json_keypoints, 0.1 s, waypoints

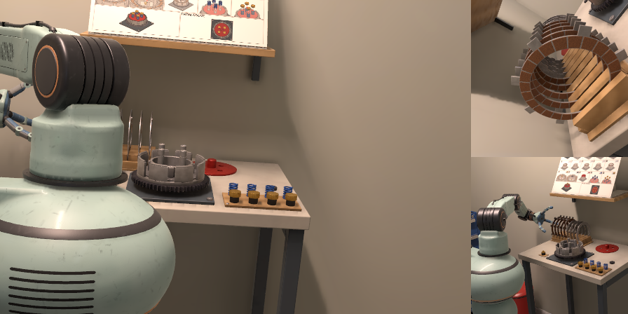R 569 163 115, 13 -99 -10, -1 10 -100, 142, tips 0 -94 139, 81 47 139, -81 47 139. Base. Camera -1040 -140 431, 97 -11 -24, -9 -99 9
{"arm": {"points": [553.0, 281.4, 126.8, 569.2, 155.0, 195.5, 567.9, 171.1, 34.2], "thumb": [0.0, -94.0, 139.2], "index": [81.3, 47.1, 139.2], "middle": [-81.2, 47.2, 139.2]}, "base": [0.0, 0.0, 0.000]}

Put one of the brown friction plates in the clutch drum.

{"arm": {"points": [552.3, 258.9, 106.5, 568.6, 132.5, 175.2, 567.2, 148.5, 13.9], "thumb": [0.0, -94.3, 139.1], "index": [80.8, 46.6, 138.8], "middle": [-80.9, 46.6, 138.8]}, "base": [-0.7, -0.3, 0.000]}
